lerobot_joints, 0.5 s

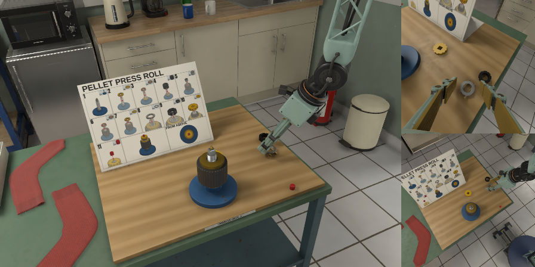R joints -1 54 119 139 22 11, 821 91 60, 40 25 -88, 52 -85 0, 74. Torso joints 262. Camera 84 617 719, 77 -28 -57, -38 -92 -5
{"j1.pos": -0.6, "j2.pos": 53.6, "j3.pos": 118.8, "j4.pos": 139.1, "j5.pos": 21.9, "j6.pos": 11.0, "grip.pos": 42, "t1.pos": 261.7}

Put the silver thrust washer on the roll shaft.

{"j1.pos": -0.6, "j2.pos": 54.4, "j3.pos": 118.9, "j4.pos": 141.0, "j5.pos": 23.0, "j6.pos": 8.9, "grip.pos": 17, "t1.pos": 261.7}
